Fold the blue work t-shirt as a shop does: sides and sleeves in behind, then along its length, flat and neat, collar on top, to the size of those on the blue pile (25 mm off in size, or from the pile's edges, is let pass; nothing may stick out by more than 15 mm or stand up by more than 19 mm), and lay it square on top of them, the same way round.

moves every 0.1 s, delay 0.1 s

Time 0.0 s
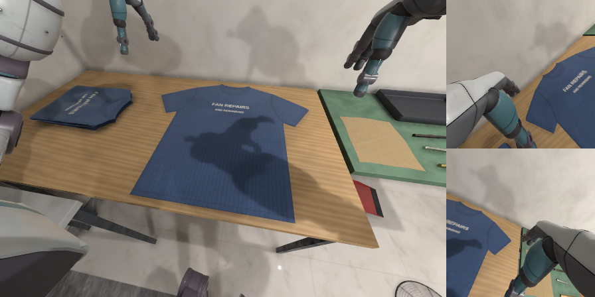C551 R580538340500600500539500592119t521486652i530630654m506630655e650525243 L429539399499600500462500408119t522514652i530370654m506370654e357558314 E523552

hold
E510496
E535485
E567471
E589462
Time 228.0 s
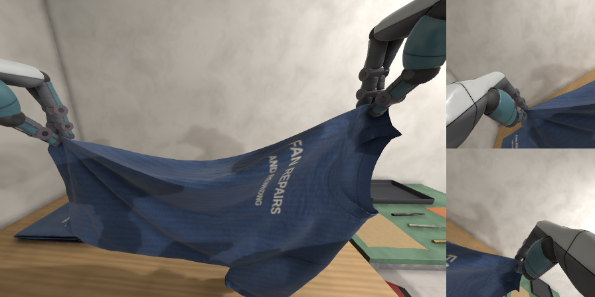C516 R564495317508589544500455590000t521541653i528561654m505559654e659514249 L415511322501590544497544410000t523453654i534436655m506439653e328535226 E502516

R501513514 L500517514
R501515518e501506501 L500521517499500500500
R501517520499500500500e500505502 L501524520
R501518525 L501527525499500500500
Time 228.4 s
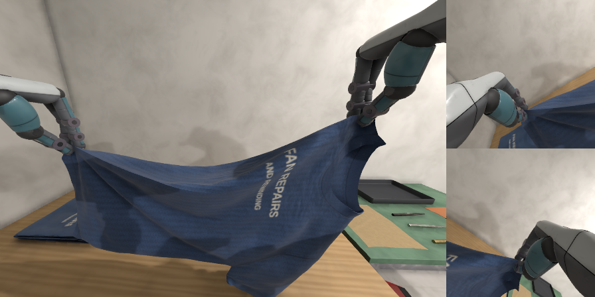C516 R564500322508590543500457590000t521541653i528561654m505559654e659517250 L416518327502590543497543410000t523453654i534436655m506439653e328536226 E502516

R501520531499500500500 L501530528498500500500
R502521536498500500500 L501533531498500500500
R501520538498500500500 L502533532498500500500
R501519539498500500500e495506513 L502533532498500500500
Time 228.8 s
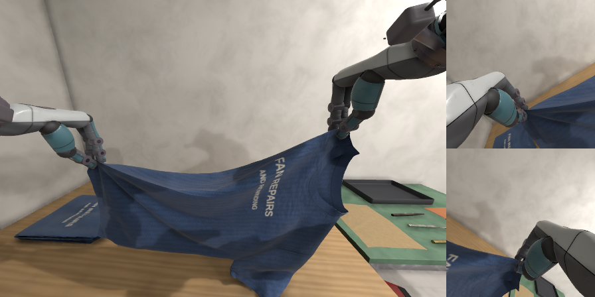C516 R565509335508591540500460592000t521541653i528561654m505559654e658521254 L416531339502591540497540409000t523453654i534436655m506439653e328538230 E502516

R501518540498500500500e494505514 L501531532498500500500e504501517
R502518540498500500500e493505515 L501529533498500500500e505500517
R502519540498500500500 L501527533498500500500
R502521540498500500500 L501526533498500500500
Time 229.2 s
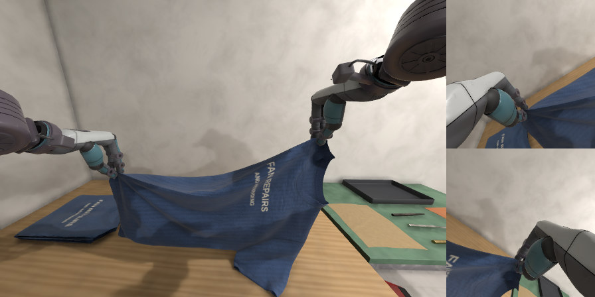C516 R566517352508593536500464593000t521541653i528561654m505559654e656523260 L417545353502593537497537407000t523453654i534436655m506439653e330538237 E502516

R501521540498501501500 L501524533498500500500
R501522539498501501500 L502523533498500500500
R502522539499500500500e492508515 L501521533498500500500
R502523539499500500500e492506514 L501520533498500500500
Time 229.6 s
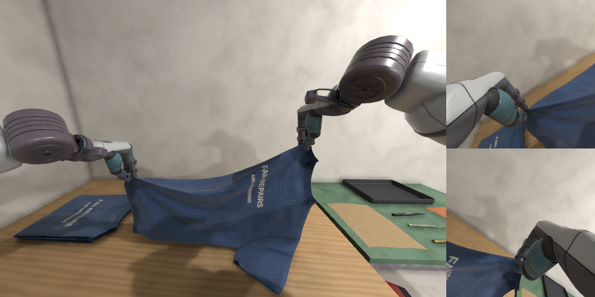C516 R566527369508595532502468595000t521541653i528561654m505559654e651527268 L417556368501595533497533406000t523453654i534436655m506439653e333539247 E502516

R501523539499500500500e490505516 L502520532498500500500
R500524538498500500500 L502521532498500500500
R501525538498500500500 L501521533499500500500
R502526537498500500500 L501522532498500501500
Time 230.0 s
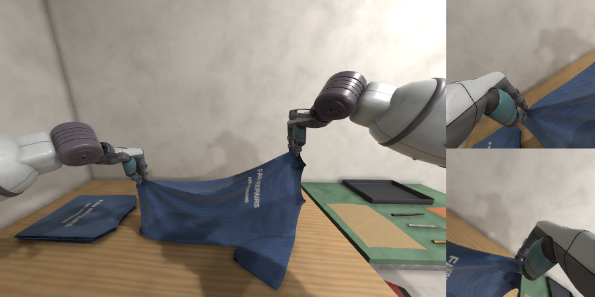C516 R567538387508596528501472596000t521541653i528561654m505559654e647530276 L418566382502596529497529404000t523453654i534436655m506439653e337541258 E502516

R501526537499500500500 L501521531498500500500e511502521
R502527536499500501500 L501521531498500500500e513501523
R501527536498500501500e486508517 L501520531498499500500e512503521
R501529535498500500500 L501522532498500500500
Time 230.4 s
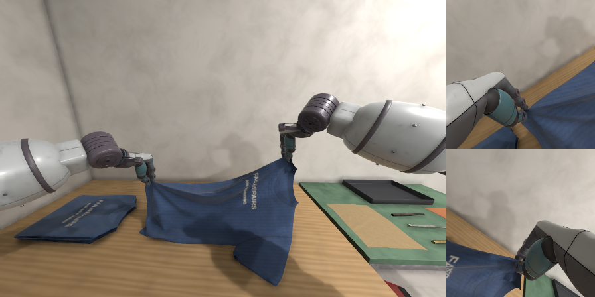C516 R567549403508597525501475597000t521541653i528561654m505559654e641535284 L418575396501597525496525403000t523453654i534436655m506439653e343542268 E502516

R501528534499500500500 L501522533498500500500
R501531532498501500500 L500524534498500500500
R501532532498501500500 L501524535498500501500
R501533531498500500500e483509516 L501525535498500501500e521505526
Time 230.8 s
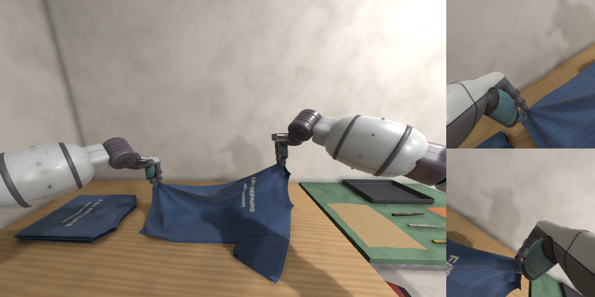C516 R568562417508598520502479598000t521541653i528561654m505559654e634539292 L418585410501598521497521402000t523453654i534436655m506439653e350545279 E502516

R501534530498500500500 L501526536498500500500e521505524
R502534528498500500500 L500525535498500500500e523507525
R501536526498500501500 L500525534498499500500e525509526
R501537525498500501500 L500524533498499500500e525509524
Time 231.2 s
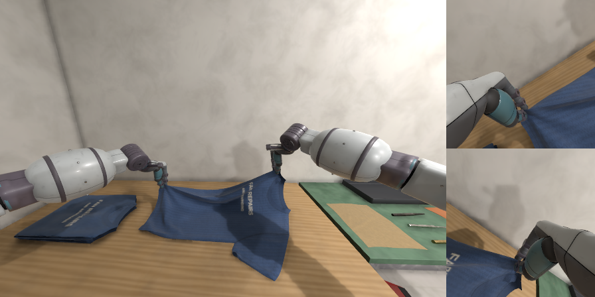C516 R569578430508598516502484599000t521541653i528561654m505559654e626544299 L418597425501599516496516401000t523453654i534436655m506439653e359548291 E502516

R501538523498500500500 L500524532498500500500e526509523
R501539521498500500500 L500523530498500501500e527509522
R501537518498501500500 L500521527498500501500e527508521
R501535514498501500500 L500517522498500500500
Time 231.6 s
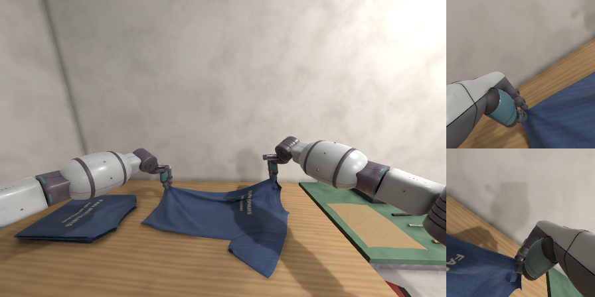C516 R569594440507599512502488599000t521541653i528561654m505559654e617550305 L418607439501599512497512401000t523453654i534436655m506439653e371552301 E502516

R501530511498500500500 L500514518499500500500
R500526508 L500511514499500501500
R500522506499500500500 L499508511499500501500
R500517504 L499505508499499500500
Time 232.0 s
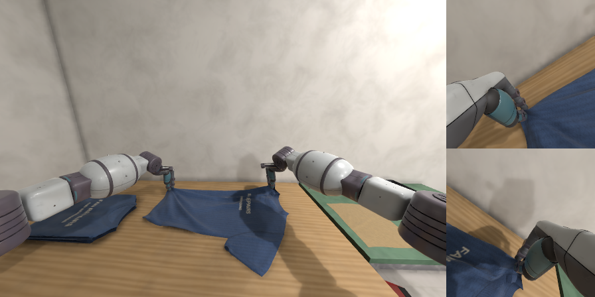C516 R570608445507599508503492600000t521541653i528561654m505559654e610556308 L418614447501600508496508400000t523453654i534436655m506439653e381555308 E502516

R501513502499500500500 L499504506
R500506501 L500502503
hold
hold
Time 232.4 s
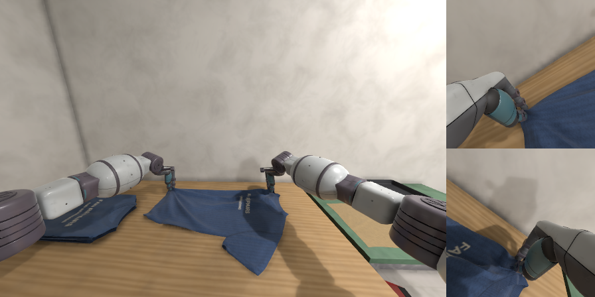C516 R570614446507600506503494600000t521541653i528561654m505559654e608559310 L418616450501600507497507400000t523453654i534436655m506439653e385556310 E502516

hold
R500500500
E501502
E501518
